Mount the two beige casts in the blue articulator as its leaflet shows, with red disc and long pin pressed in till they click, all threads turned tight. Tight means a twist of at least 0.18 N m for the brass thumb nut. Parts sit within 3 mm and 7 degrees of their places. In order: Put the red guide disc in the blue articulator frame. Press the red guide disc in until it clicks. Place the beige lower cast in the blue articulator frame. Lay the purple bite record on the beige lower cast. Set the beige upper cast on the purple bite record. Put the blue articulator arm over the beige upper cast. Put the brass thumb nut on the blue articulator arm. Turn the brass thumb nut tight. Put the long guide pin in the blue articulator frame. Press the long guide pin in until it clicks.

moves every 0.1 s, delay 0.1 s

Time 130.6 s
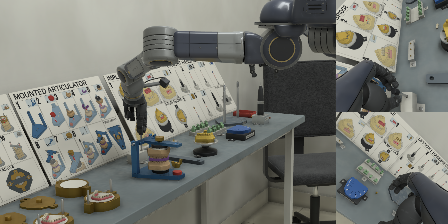C510 R590565785500600500411500545068t515505624i523588625m506588625r490541566l479540559e673555746 L474598702499600500497500400014t516468625i524440626m506438625r490460566l479461560e495522607

Lt499495500i500507500m500505500
Lt500498499i499503499m500501499
Lt501493497i499503498m500502498r500500499l500499499
Lt502488495i498503497m500504497r500500497l500500497
Li499504498m500505498l501500497
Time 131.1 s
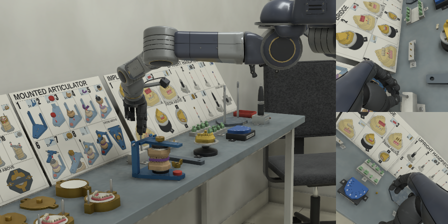C510 R590565785500600500411500545068t515505624i523588625m506588625r490541566l479540559e673555746 L474598702499600500497500400006t515465625i524446626m506442625r490460566l479461560e495522607

Lt501492498i499504499r500500497l501500497
Lr500500497l501499497e499509499
Re499498501 Lt500493498e500521495
Lm500504498r500500497l500500498e501526494
Lr500499497l500500498e502527496
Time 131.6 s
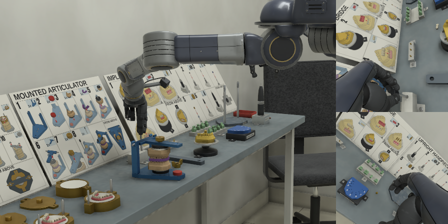C510 R590565785500600500411500545068t515505624i523588625m506588625r490541566l479540559e673555746 L474598702499600500497500400005t516464624i524446626m506442625r490460561l479460555e495526605

Le504530496
Le505530498
Lr500499498l500499498e506530501
Le507529503
Le509530505
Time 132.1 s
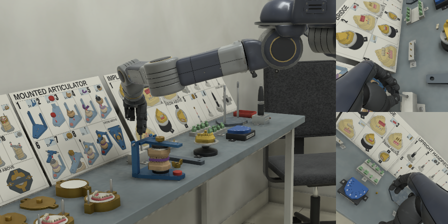C510 R590565785500600500411500545068t515505624i523588625m506588625r490541566l479540559e673555746 L474598702500600500497500400005t515464624i524446626m506442625r490459558l479460553e497542603

L501495498r499499499l500499499e508525506
L501485498e504510504
L501473498
L502461496
L506455490
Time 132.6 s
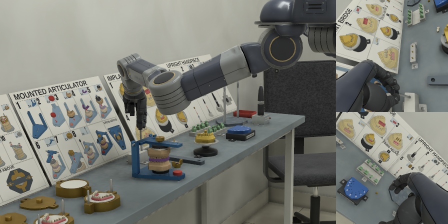C510 R590565785500600500411500545068t515505624i523588625m506588625r490541566l479540559e673555746 L474592702499600500497500400005t515464624i524446626m506442625r490458556l478459551e500550605

L513455477e496483480
L519460466e499486469
L524467458t501490497i499504498m500505498r500499500e503490464
L526474454500501499500t501489497i499505498m500506498e508496461
L528480452t501488496e512500460
